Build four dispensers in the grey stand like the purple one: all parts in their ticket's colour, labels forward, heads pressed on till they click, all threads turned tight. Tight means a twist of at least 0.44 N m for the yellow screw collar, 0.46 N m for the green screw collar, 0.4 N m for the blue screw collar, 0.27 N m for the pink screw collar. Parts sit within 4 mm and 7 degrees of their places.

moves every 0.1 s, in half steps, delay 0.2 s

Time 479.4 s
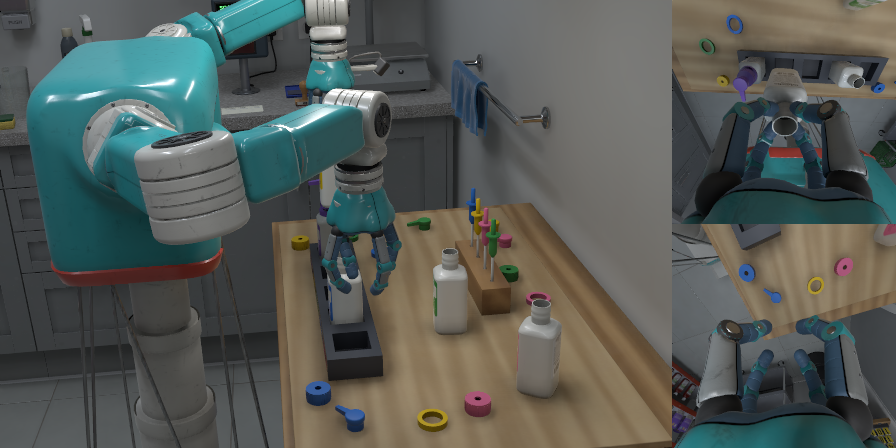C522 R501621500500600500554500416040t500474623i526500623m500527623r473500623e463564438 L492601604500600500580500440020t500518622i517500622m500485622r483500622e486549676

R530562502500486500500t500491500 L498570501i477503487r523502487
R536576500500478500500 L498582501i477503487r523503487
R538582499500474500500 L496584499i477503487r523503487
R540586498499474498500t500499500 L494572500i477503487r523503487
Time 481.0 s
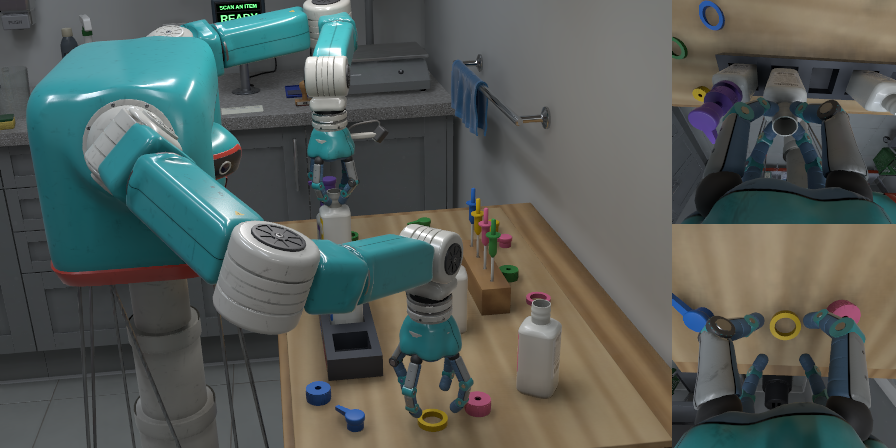C522 R522665500500600500582500442060t500463623i536500624m500536623r463500623e477591447 L491630604500600500581500441020t500518622i517500622m500485622r483500622e490565676

Li477503487r523503487
L498502501i477503487r523503487
L496508501i477503487r523503487
L494514500499500498500i477503487r523503487
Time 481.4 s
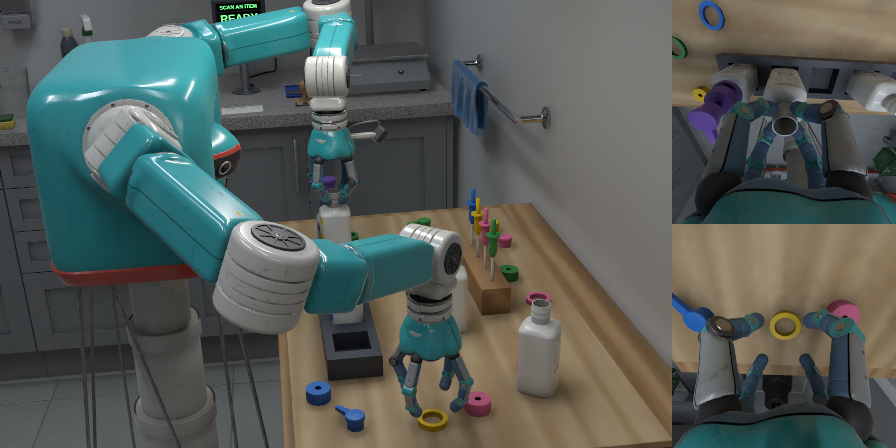C522 R522665500500600500582500442060t500463623i536500624m500536623r463500623e477591447 L491631604500600500581500441020t500518622i517500622m500485622r483500622e490565676

L494518500i477503487r523503487
L496518499499498498500i477503487r523503487
L498512501i477503487r523503487
L500506500i477503487r523503487
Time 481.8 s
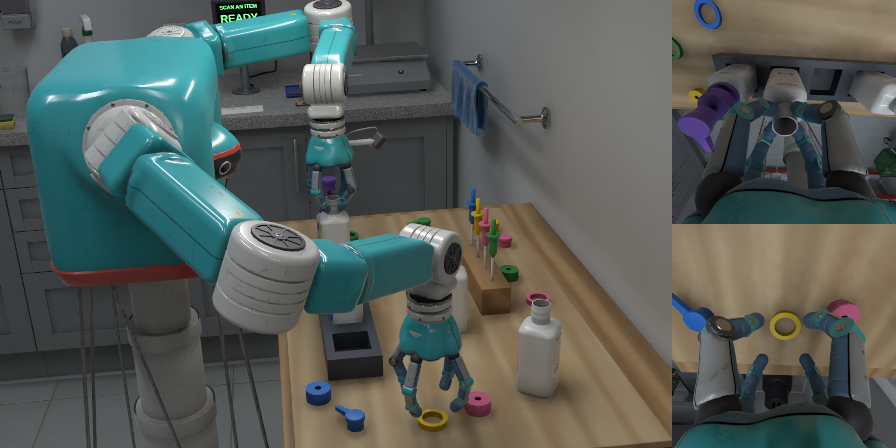C522 R522665500500600500582500442060t500463623i536500624m500536623r463500623e477591447 L490635604501600500581499441020t500518622i517500622m500485622r483500622e490568676

Li477503487r523503487
Lt500483490i477503487r523503487
L497496499i477503487r523503487
R498498501 Li477503487r523503487
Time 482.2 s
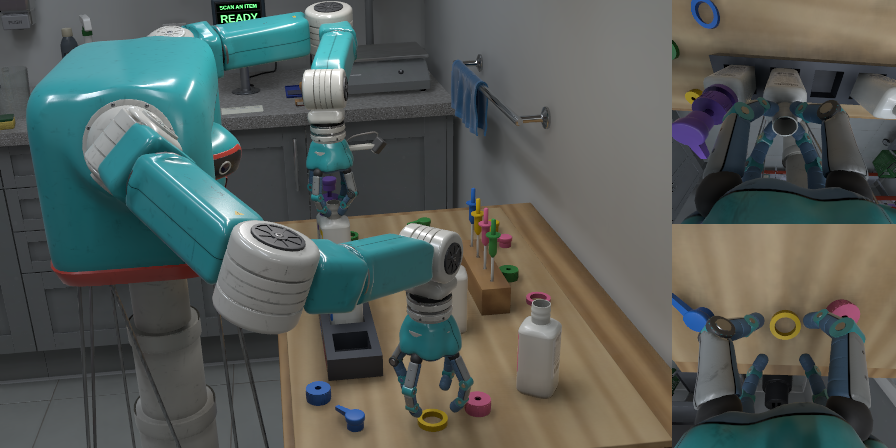C522 R522665500500600500582500442060t500463623i536500624m500536623r463500623e477591447 L490635604501600500581499442020t500518622i517500622m500485622r483500622e490569676

Li477503487r523503487
R498500501 L498500501i477503487r523503487
R500504500 L498506501i477503487r523503487
R501512502 L498514501i477503487r523503487
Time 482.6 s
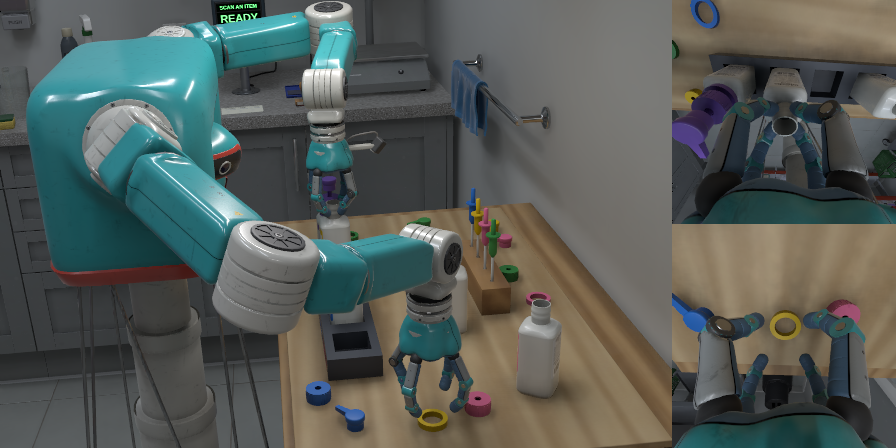C522 R522665500500600500582500442060t500463623i536500624m500536623r463500623e477591447 L490635604501600500581499441020t500518622i517500622m500484622r483500622e490569676

R501520502 L498522501i477503487r523503487
R501524502 L498524501t500489494i484502492m500514493r516502492
R500526500 L500518500t500497499i496501499m500503499r504501499
R499522498t500506500i493500500m500494500r506500500 L499510498t500501500i501500500m500499500r499500500
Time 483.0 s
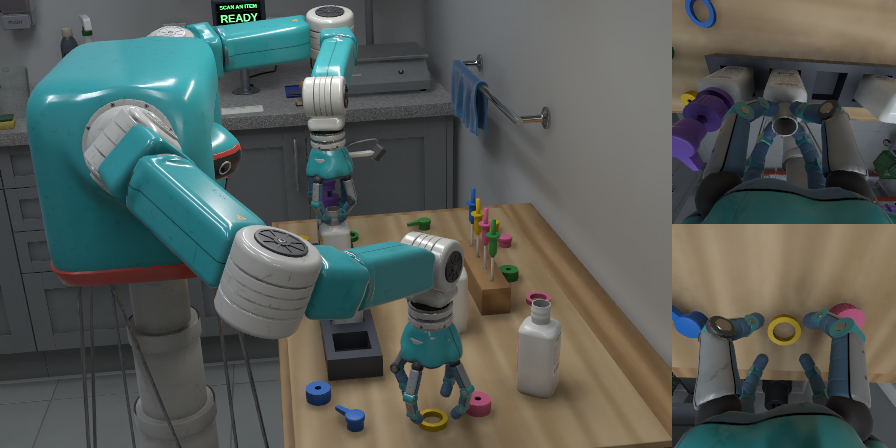C522 R523670500500600500582500442060t500463623i536500624m500536623r463500623e477594448 L490640604501600500581499441020t500518622i517500622m500484622r483500622e491572675

R497516499t500512500i488500500m500488500r512500500 L497504499t500502500i502500500m500498500r498500500
R498508501t500512500m500488500r512500500 Lt500503500i503500500m500497500r497500500
Rt500503499i494500498m500494498r506500498 Lt500505500i506500500m500493500r494500500
Rt500509497i484500494m500486495r514500495 Lt500507500i507500500m500492500r493500500
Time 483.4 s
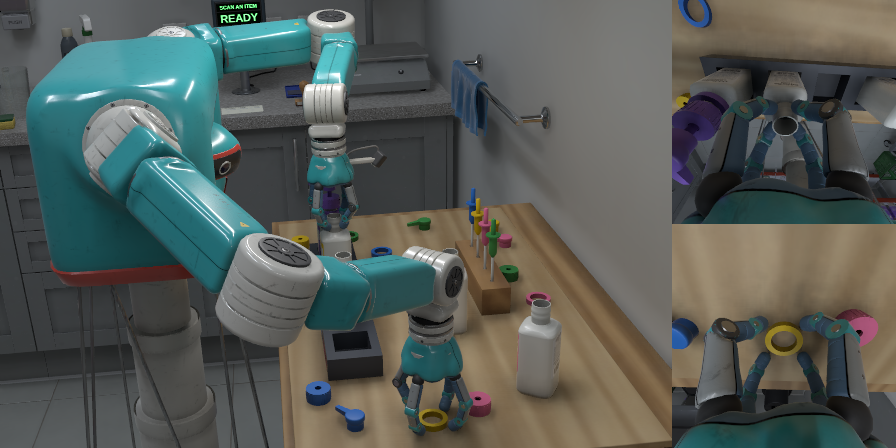C522 R523674500500600501582500442040t500474623i528500624m500527624r473500623e477596448 L490642604501600500581499441026t500521623i520500623m500482622r480500623e491573675

Rt500515494i477500490m500478490r521500491
Rt500518493i476500490m500476490r523500490 Lt500502500i504500500
Rt500516493m500477490
Ri478500490r522500490 Lm500498500
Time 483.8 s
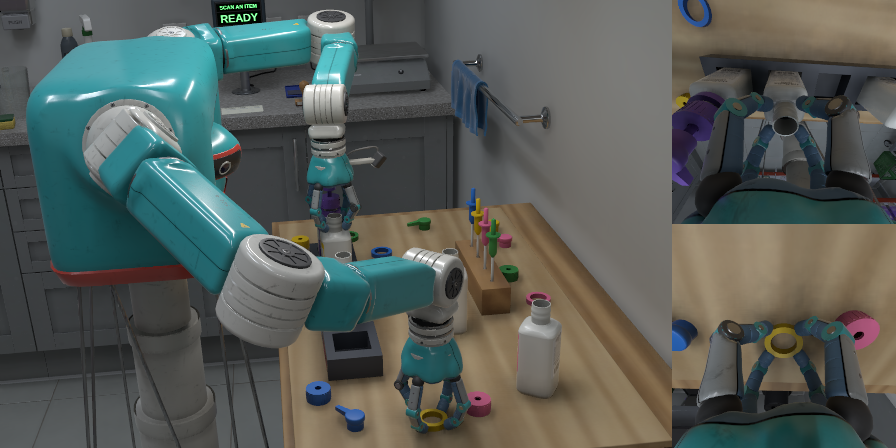C522 R523674500500600500582500442036t500475622i524500622m500525622r475500622e477596448 L490642604501600500581499441039t500527623i526500623m500475622r474500623e491573675

R498494501 L498494501
R498482505 L498482501
R499464515 L499462503
R497444539 L498436511e491454512
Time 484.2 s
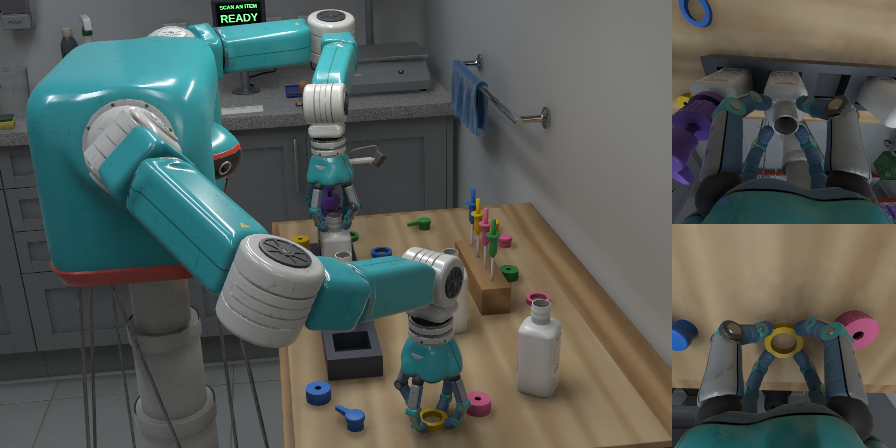C522 R523673501500600500582500442036t500476622i524500623m500525622r475500622e477596448 L490641604501600500581499441040t500526623i527500623m500473622r474500623e491572675

R495432563 L495418527
R492430584 L491416552
R489436593 L491428574501500502500
R488442600 L489446591
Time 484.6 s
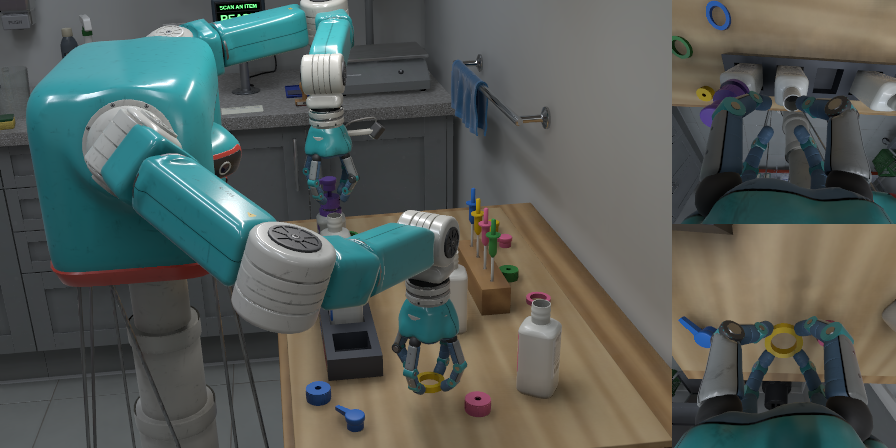C522 R522658515500600500582500442036t500476622i524500623m500525622r475500622e483593452 L489623612502600499581498442040t500526623i527500623m500473622r474500623e486562682

R484448602 L488462600
R479452601 L488476607
R476454603 L488486609
R474454603 L488494609e398492577
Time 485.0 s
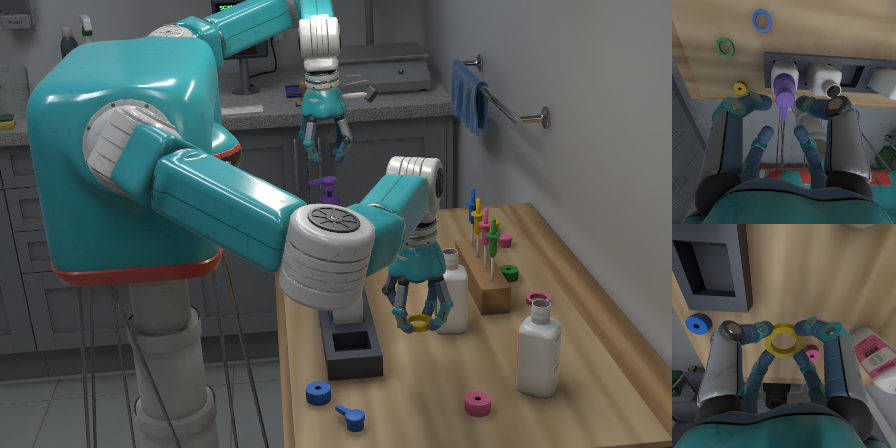C522 R518648537500600500582500442036t500476622i524500623m500525622r475500622e494593466 L487616634501600499581499441040t500526623i527500623m500473622r474500623e471557702

R469456603 L488500607e394492566
R465460602503500501500 L488506607e391494557
R462462601 L488510602
R459460598 L489510587
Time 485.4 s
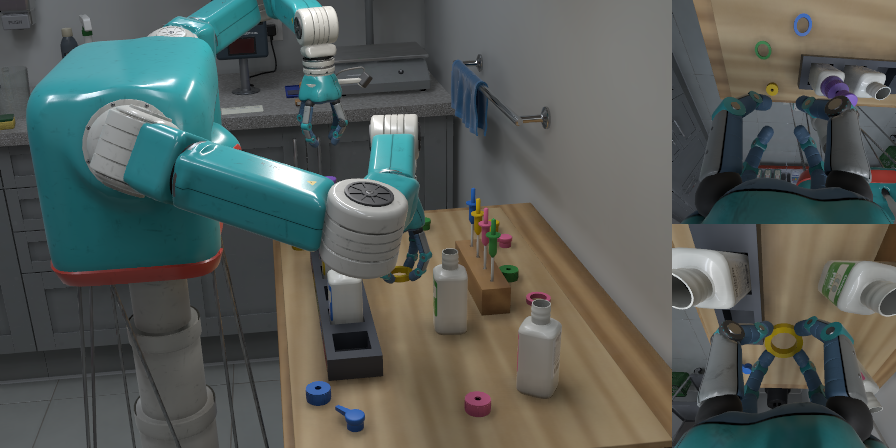C522 R513640556500600500582500442036t500476622i524500623m500525622r475500622e504593484 L485617655500600499581499441040t500526623i527500623m500473622r474500623e448555717

R455462597i478499490m499478490r522499491e523472598 L493508569
R450464597i478499490m499478490r522499491e519452599 L496506546
R448466596i478499489m499478489r522499490e511456600 L497502527
R445466594i478499490m499478490r522499490e500476600 L498500511
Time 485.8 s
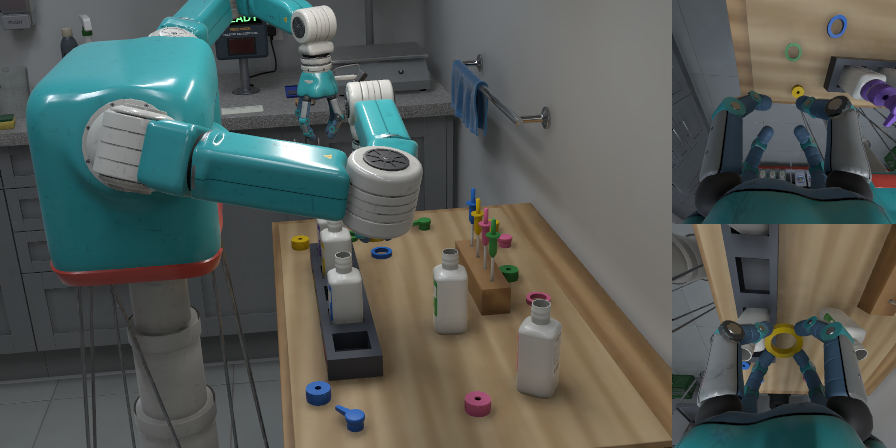C522 R503632577500600500582500442036t500476622i524500623m500525622r475500622e509586505 L483619670500600499581499441040t500526623i527500623m500473622r474500623e433555722

R445468588i478499490m499478490r522499490e492484596
R449474576i478499490m498478490r522499490
R458480560i478499490m498478490r522499490
R470484541i478499490m498478490r522499490
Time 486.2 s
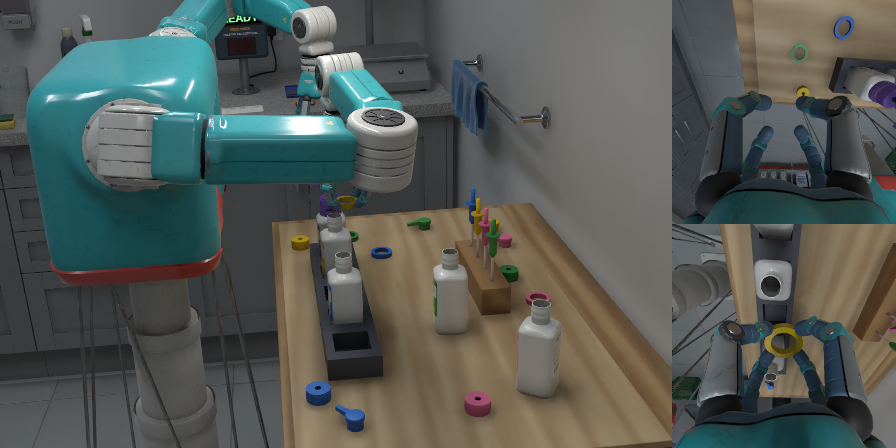C522 R492626596500600500582500442036t500476622i524500623m500525622r475500622e508581526 L483620671500600500581500441040t500526623i527500623m500473622r474500623e432555722

R482490521i478499490m498478490r522499490
R492494507i478499490m498478490r522499490
Ri478499490m498478490r522499490
Ri478498490m498478490r522498490
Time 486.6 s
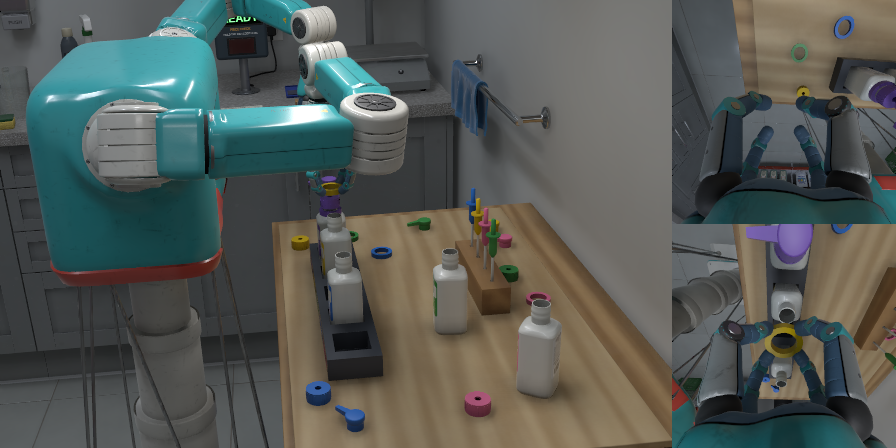C522 R488624602500600500582500442036t500476622i524500623m500525622r475500622e507580532 L483620671500600500581500441040t500526623i527500623m500473622r474500623e432555722

Ri478498490m498478490r522498490
R498502501i478498490m498478490r522498490
R501510502i478498490m498478490r522498490
R501520504i478498490m498478490r522498490
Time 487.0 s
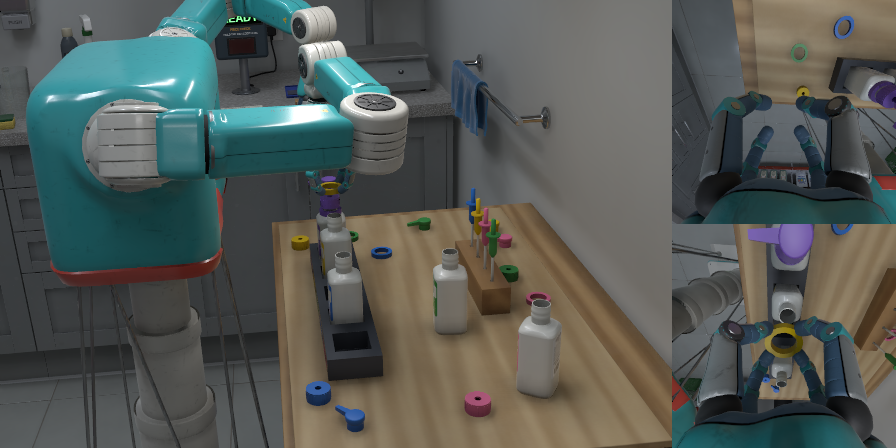C522 R488625602500600500582500442036t500476622i524500623m500525622r475500622e507580532 L483620671500600500581500441040t500526623i527500623m500473622r474500623e432555722

R503532508i478498490m498478490r522498490
R505540507i478498490m498478490r522498490
R504540505i478498490m498478490r522498490
R501534504i478498490m498478490r522498490
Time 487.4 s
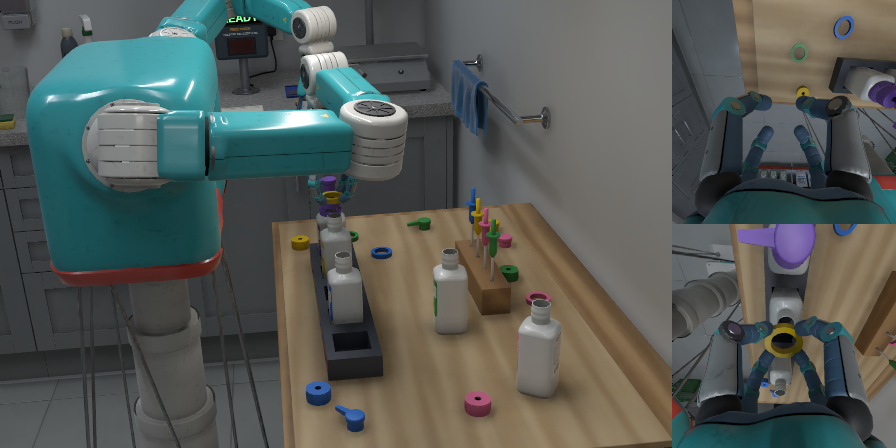C522 R489631603500600500582500442036t500476622i524500623m500525622r475500622e506584533 L483620671500600500581500441040t500526623i527500623m500473622r474500623e432555722

R499524503i478498490m498478490r522498490
R498514501i478498490m497478490r522498490
Ri478498490m497478490r522498490
R499500498i478498490m497478490r522498490
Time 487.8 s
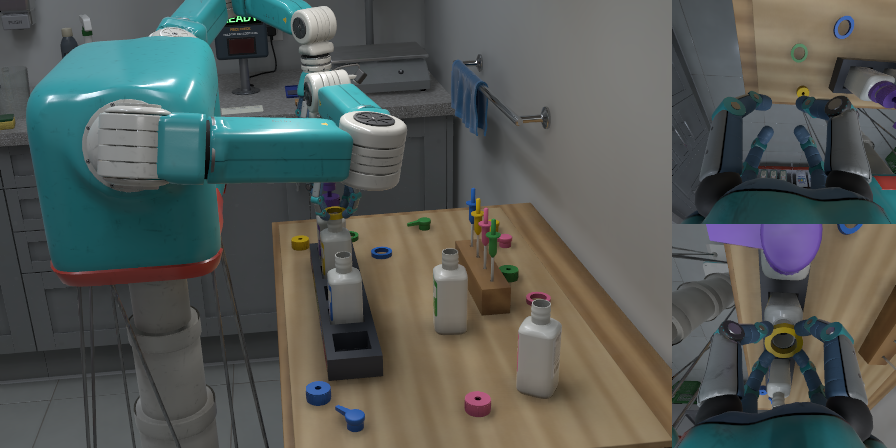C522 R489638604500600500582500442036t500476622i524500623m500525622r475500622e506587533 L483620671500600500581500441040t500526623i527500623m500473622r474500623e432555722

Ri478498490m497478490r522498490
Ri478498490m497478490r522498490
R498500501i478498490m497478490r522498490
R498506501i478498490m497478490r522498490
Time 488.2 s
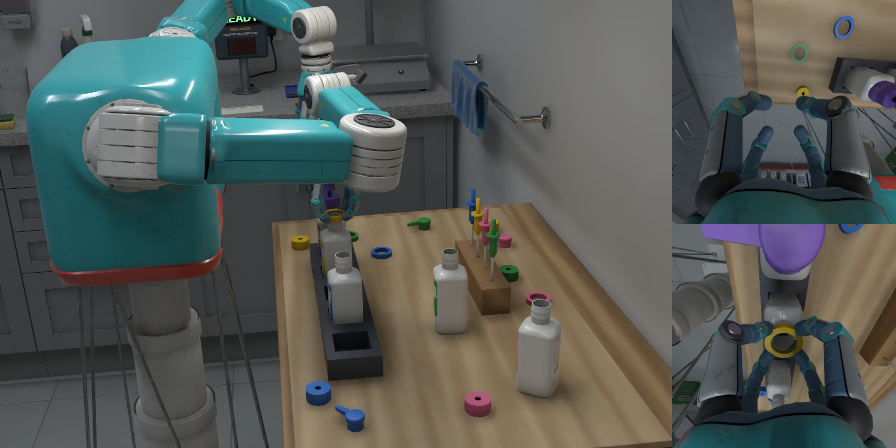C522 R489638604500600500582500442036t500476622i524500623m500525622r475500622e506587533 L483620671500600500581500441040t500526623i527500623m500473622r474500623e432555722

R498514501i478498490m497478490r522498490
R500520500t500516492i478498490m497478490r522498490
R499520498t500511495i485498494m498485494r515498494
R497516499t500503499i496500499m499496499r504500499
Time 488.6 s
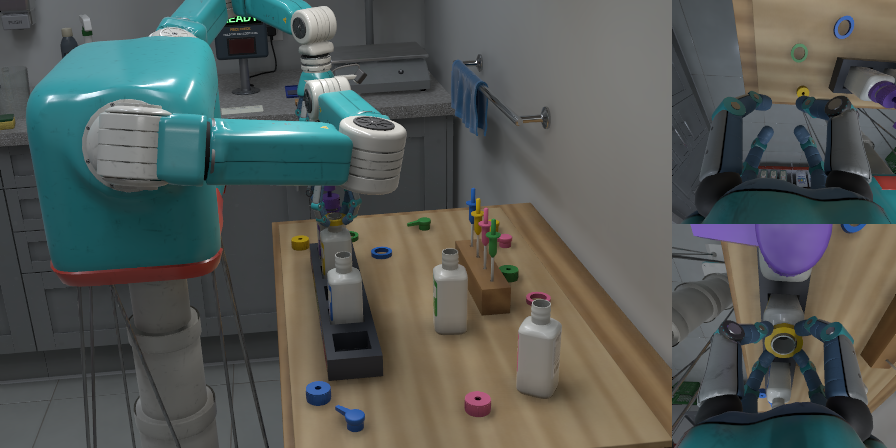C522 R489641604500600500582500442036t500476622i524500623m500525622r475500622e505588533 L483620671500600500581500441040t500526623i527500623m500473622r474500623e432555722

R498510501t500499500i501500500m500501500r499500500
R498504501t500498500i502500500m500502500r498500500
Rt500497500i503500500m500503500r497500500
Rt500495500i506500500m500505500r495500500
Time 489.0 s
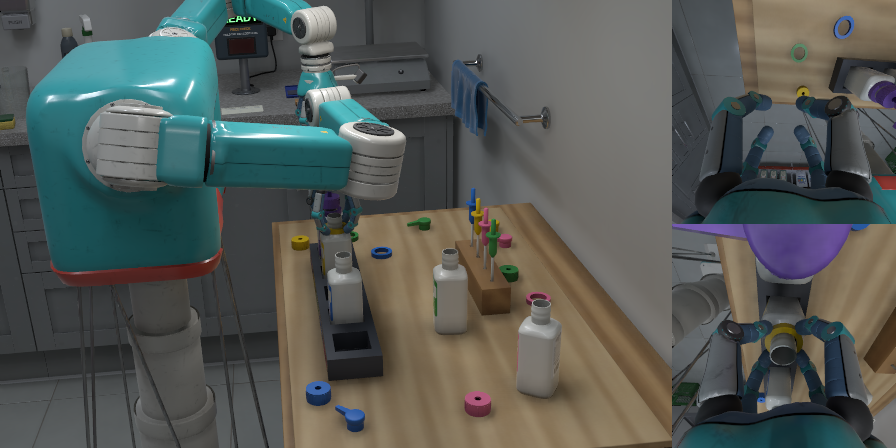C522 R489644604500600500582500442040t500474623i526500623m500527623r473500623e505590533 L483620671500600500581500441040t500526623i527500623m500473622r474500623e432555722

Rt500494500i507500500m500506500r494500500
hold
Ri503500500
R500494500 L499500498
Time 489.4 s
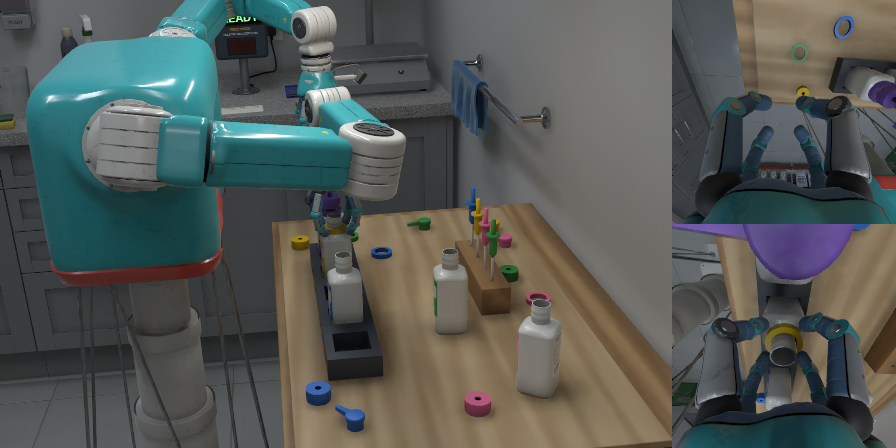C522 R489644604500600500582500442051t500468623i532500623m500532623r468500623e505590533 L483620671500600500581500441040t500526623i527500623m500473622r474500623e432555722

R500484500 L503512497
R501466497t500503500i496500500m500497500r504500500 L507532495t500507500i507500500m500494500r493500500
R504442494i494500499m500494499r505500499 L514558491t500510500i510500500m500490500r489500500
R514426486t500499500i499500500m500499500r500500501 L520580484
